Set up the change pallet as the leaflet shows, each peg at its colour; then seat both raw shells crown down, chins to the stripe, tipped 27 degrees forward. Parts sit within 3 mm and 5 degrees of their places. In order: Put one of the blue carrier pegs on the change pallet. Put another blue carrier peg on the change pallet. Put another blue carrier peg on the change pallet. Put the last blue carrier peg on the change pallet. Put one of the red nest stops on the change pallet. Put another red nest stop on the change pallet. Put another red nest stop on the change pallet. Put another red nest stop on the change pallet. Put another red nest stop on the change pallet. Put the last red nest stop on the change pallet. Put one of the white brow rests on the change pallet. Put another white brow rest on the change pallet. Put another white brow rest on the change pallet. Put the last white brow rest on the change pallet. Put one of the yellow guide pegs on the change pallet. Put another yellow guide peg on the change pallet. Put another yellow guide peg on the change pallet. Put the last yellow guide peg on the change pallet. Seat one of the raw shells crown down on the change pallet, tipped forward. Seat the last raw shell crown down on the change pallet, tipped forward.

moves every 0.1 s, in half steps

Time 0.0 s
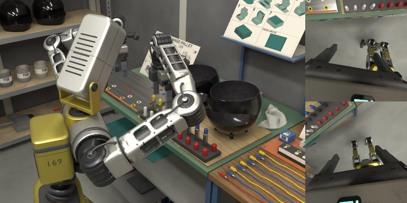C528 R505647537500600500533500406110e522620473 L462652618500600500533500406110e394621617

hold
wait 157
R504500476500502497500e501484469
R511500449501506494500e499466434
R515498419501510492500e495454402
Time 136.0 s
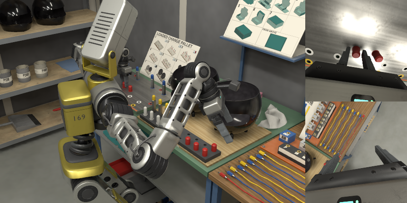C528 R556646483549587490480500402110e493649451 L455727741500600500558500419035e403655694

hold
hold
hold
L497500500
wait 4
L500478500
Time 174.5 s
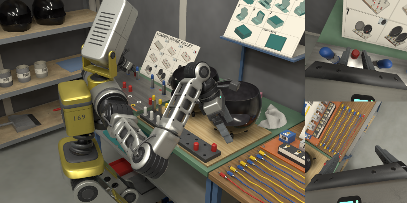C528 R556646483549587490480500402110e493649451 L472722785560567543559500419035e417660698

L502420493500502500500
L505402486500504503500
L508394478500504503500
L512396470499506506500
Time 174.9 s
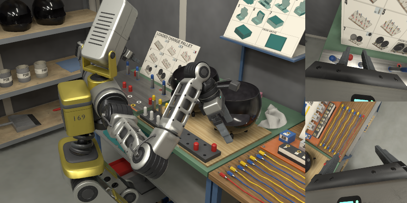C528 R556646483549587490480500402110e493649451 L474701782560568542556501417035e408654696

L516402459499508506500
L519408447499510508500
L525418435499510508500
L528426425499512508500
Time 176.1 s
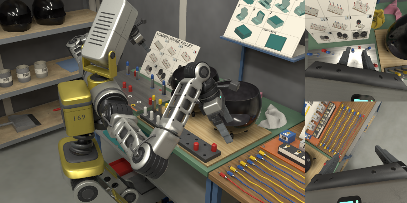C528 R556646483549587490480500402110e493649451 L493666727553581525531509405035e399649693

L539494394496516511500
L539496394499516511500
L539498394499514511500
L537502392497514510500
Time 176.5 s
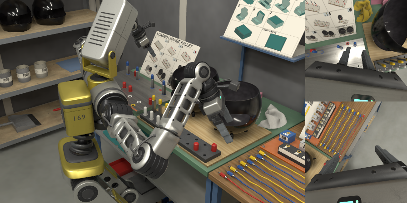C528 R556646483549587490480500402110e493649451 L501666705549585519520510403035e408650696

L537504392497514510500
L537506395497514510500e575508515
Re498500501 L537508395497514510500e581502513
L537512395497514512500e587502508
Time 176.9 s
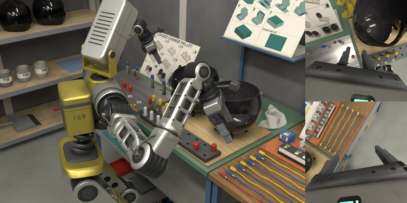C528 R556646483549587490480500402110e493649451 L508667682544589513509510401035e423652699

L537514395499514511500
L537516395497514510500
L534518394497514510500
L534518394497514510500
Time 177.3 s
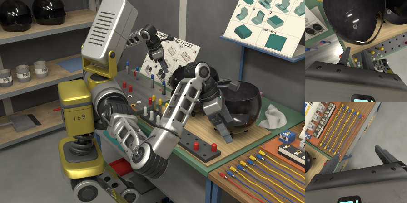C528 R556646483549587490480500402110e493649451 L516670659538592508499510400035e444653698

L535520396497514510500e600494472
Re500498500 L535522396497514510500e591480467
L534524397497512510500e588478459
L535526399499512511500e588490454
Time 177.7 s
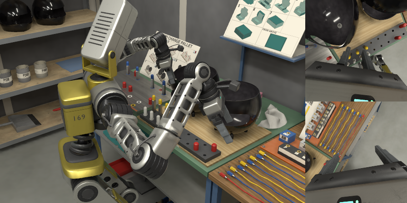C528 R556647483549587490480500402110e493649451 L523675637531595504489508401035e465650691

L535528399497514510500e584482445
L534530397499514508500e578484441
L532532398499514508500e575494436
L533536400497514510500
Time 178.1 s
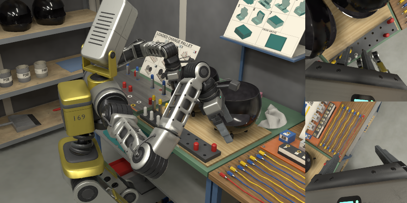C528 R556646483549587490480500402110e493649451 L530682615524597501478506403035e482647678

L533540403497512510500
L533540403499512508500
L532544404499512508500
L531550407496512508500
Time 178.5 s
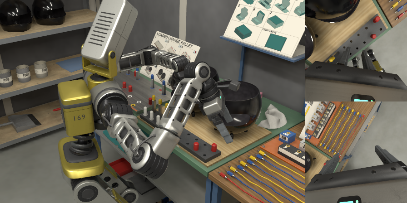C528 R556646483549587490480500402110e493649451 L537691594517599498469504405035e495650661

L531556410498512507500
L529562414498512507500
L525572425498512507500
L522580440499510506500
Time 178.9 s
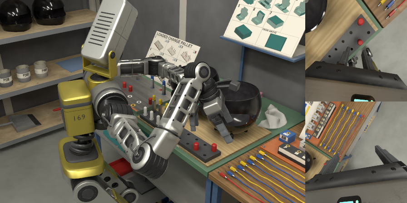C528 R556646483549587490480500402110e493649451 L542703578511599496462501407035e502657644

L514572463500506503500
L506556482
L503532498
hold
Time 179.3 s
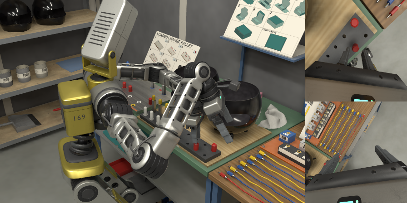C528 R556646483549587490480500402110e493649451 L544715573510599496460500408035e503663638

L501500502
hold
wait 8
L500504500
L501524502
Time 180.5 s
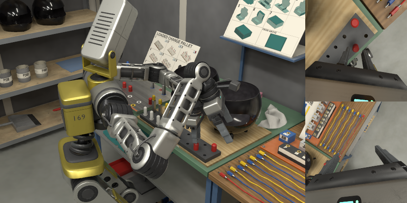C528 R556646483549587490480500402110e493649451 L544716573510599496460500408035e503663638

L501546502
L501546502
L500530500
L500514500
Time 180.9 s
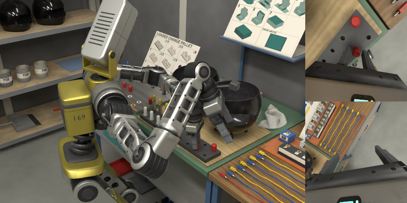C528 R556646483549587490480500402110e493649451 L544724573510599496460500408035e502668638

hold
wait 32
L500500500500500500465
hold
hold
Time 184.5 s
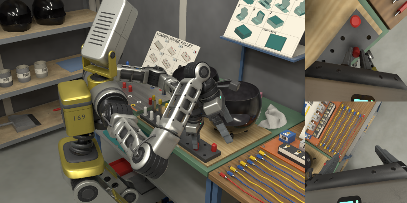C528 R556646483549587490480500402110e493649451 L544724573510599496460500408021e502668638

hold
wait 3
L500474500
L497448502
L481432515500500503500
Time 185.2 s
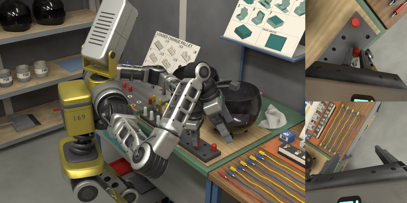C528 R556646483549587490480500402110e493649451 L544719573510599496460500408021e502666639

L464430528
L447434549501500502500
L436444568502500503500
L437454582e468478586
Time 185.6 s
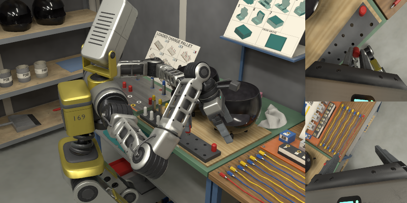C528 R556646483549587490480500402110e493649451 L534705583509600496460500408021e500661651

L439460588501500504500
L442464594501498504500
L445470599
L452474601
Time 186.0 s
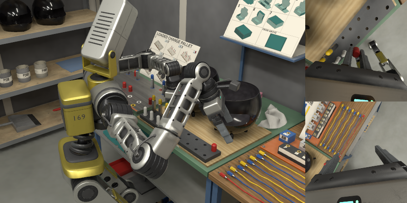C528 R556646483549587490480500402110e493649451 L522697603508600497460500408021e489658670

L455478604502500503500
L459480606
L463482608
L467486610
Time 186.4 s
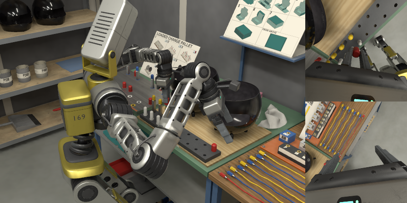C528 R556646483549587490480500402110e493649451 L513693626507600497460500408021e472657686

L470488610
L474490612
L476492613e403490535
L481494612e407488527
